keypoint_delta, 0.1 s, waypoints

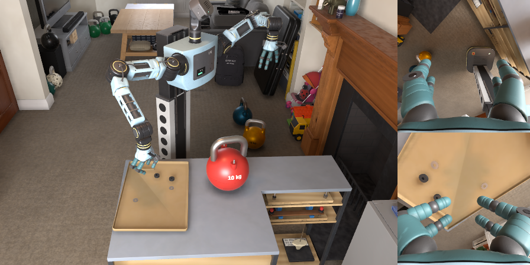R -223 1013 1191, 0 100 1, -64 1 -77, 39, tips 19 -27 111, 19 28 113, -19 28 112, -19 -29 114. L 407 732 1799, 0 100 0, -60 0 -80, 112, tips 19 66 131, 19 -66 131, -19 -66 131, -19 66 131. Base. Camera 1158, 1 56 83, 100 -2 0

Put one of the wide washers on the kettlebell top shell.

R470570452498501480502499512t500506498i500493496m500494497r500507495 L500500500 B500501500
